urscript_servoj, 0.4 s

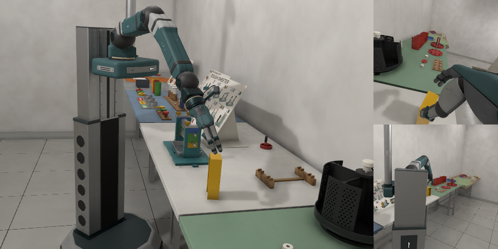R joints 24 69 63 4 40, 779 -284 1034, 37 26 -89, 58 -82 0, 70, tips 15 4 124, 21 89 125, 4 89 125. Torso joints 849. Base. Camera 1311 -1234 1389, -55 79 -26, 81 58 6
servoj([0.4191, 1.1997, 1.0966, 0.0676, 0.6952])
rq_move(69)
set_thumb([0.015, 0.004, 0.124])
set_index([0.021, 0.089, 0.125])
set_middle([0.004, 0.089, 0.125])
set_torso([0.849])
set_base([0.000, 0.000, 0.0000])

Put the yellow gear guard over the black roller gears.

servoj([0.4205, 1.2222, 1.0810, 0.0618, 0.6947])
rq_move(70)
set_index([0.021, 0.090, 0.125])
set_base([0.000, 0.000, -0.0004])
